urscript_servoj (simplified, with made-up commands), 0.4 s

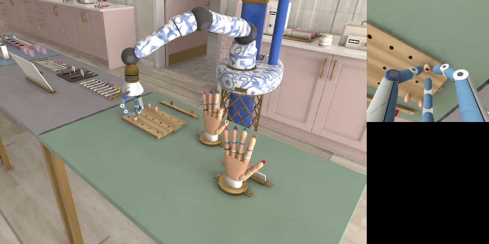R joints 24 68 -32 61 34 59 55, 534 -380 60, 0 -1 -100, -36 -93 0, 26, tips 0 -21 146, 18 10 146, -18 10 146. Torso joints 593. Base. Camera 1477 210 622, -82 -31 -49, -36 93 2
servoj([0.4113, 1.1895, -0.5518, 1.0579, 0.5986, 1.0334, 0.9685])
rq_move(209)
set_thumb([0.000, -0.021, 0.146])
set_index([0.018, 0.010, 0.146])
set_middle([-0.018, 0.010, 0.146])
set_torso([0.593])
set_base([0.000, 0.000, 0.0000])

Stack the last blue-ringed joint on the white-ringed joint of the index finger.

servoj([0.4175, 1.1960, -0.5446, 1.0564, 0.6037, 1.0307, 0.9628])
set_index([0.019, 0.010, 0.146])
